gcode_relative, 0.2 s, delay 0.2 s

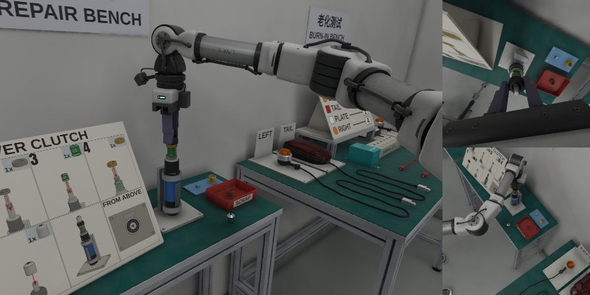R 851 160 977, 1 0 -100, 81 -58 1, 31. Camera 155 354 1204, 85 -41 -33, -42 -91 4

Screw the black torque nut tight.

G91 G1 X-0.1 Y-0.4 Z-0.1 A0.5 B-0.2 C-23.5 S1.5
